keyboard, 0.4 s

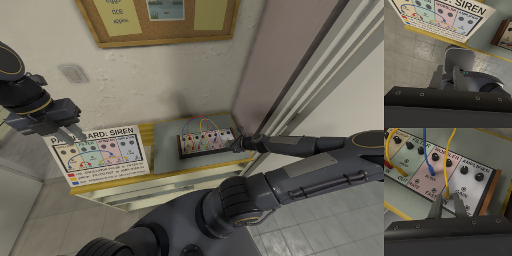R 221 666 422, -42 76 49, 73 -3 68, 22. L -345 315 216, 0 100 0, 92 0 38, 22. Base. Camera 745, 0 77 63, 100 0 0

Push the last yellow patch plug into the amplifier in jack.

R> d19 r55 s22 k6 l5 L> s1
